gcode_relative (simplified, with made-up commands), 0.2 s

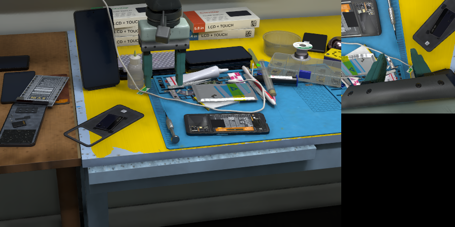R 611 7 73, 1 0 -100, -100 2 -1, 54. Camera 412 -1023 584, 18 85 -49, 98 -20 1

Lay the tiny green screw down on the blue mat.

G91 G1 X0.1 Y0.2 Z12.5 A0.1 B0.0 C0.0 S86.7
